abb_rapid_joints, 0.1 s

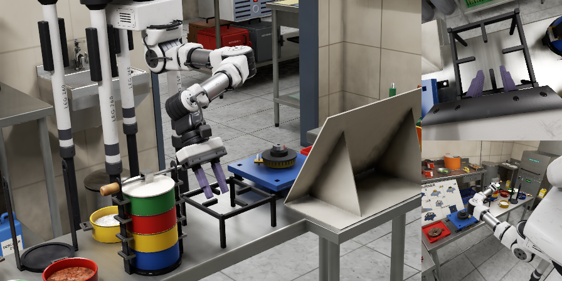R joints 2 95 95 77 116 75 -73, 827 -411 78, 53 -10 -84, -18 -98 0, 36. Torso joints 678. Camera 1888 -1534 760, -65 68 -34, 74 67 -5
MoveAbsJ [1.6,94.7,94.8,76.6,115.6,74.8,-73.1], vmax, fine, tool0;
g_MoveTo 35.8;
Set_torso [677.6];

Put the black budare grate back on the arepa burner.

MoveAbsJ [1.6,94.7,94.8,76.6,115.7,74.8,-73.1], vmax, fine, tool0;
g_MoveTo 0.0;
